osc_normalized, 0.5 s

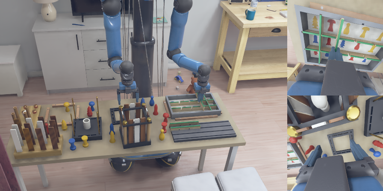R 417 -157 162, 10 2 -99, 0 -100 -2, 94. L 328 320 67, 0 0 -100, 0 -100 0, 4. Base. Camera 1804 -274 1226, -80 12 -59, 14 99 1

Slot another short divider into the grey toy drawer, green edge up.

[0.000, 0.000, 0.000, 0.000, 0.000, 0.000, -1.00, 0.001, 0.000, -0.030, 0.000, 0.000, 0.000, 1.00, 0.000, 0.000, 0.000]
